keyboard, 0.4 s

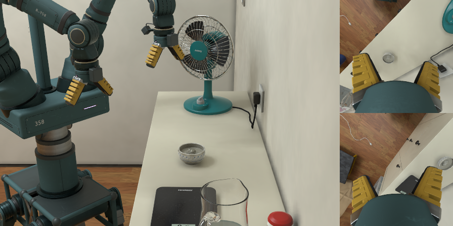R -244 465 1259, 0 100 0, 74 0 67, 87. L -25 430 1509, 2 100 0, 79 -2 61, 84. Camera 727, -1 38 93, 100 2 0

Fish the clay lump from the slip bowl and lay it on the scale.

L> d31 f48 s35 i1 e14 l4 x10
